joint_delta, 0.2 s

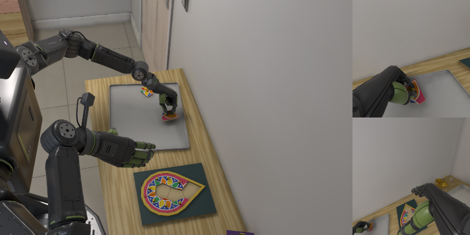R joints 104 48 -69 143 -112 91 -39, 387 -73 449, 33 65 -68, 87 -50 -6, 96, tips 15 -12 123, 21 106 124, 4 106 125, -13 107 122, -28 104 102. L joints 36 60 -55 78 81 -26 25, 547 362 50, 10 -46 -88, -98 -20 -1, 0, tips 15 -38 125, 16 -58 126, 7 -44 64, -10 -41 58, -22 -41 53. Torso joints 395. Base. Camera 390 -673 1264, 12 63 -77, 99 -9 8

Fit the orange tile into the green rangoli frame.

L504503497526439495576500t500493498i501508497m500500500r499499499l500500500 B500500500
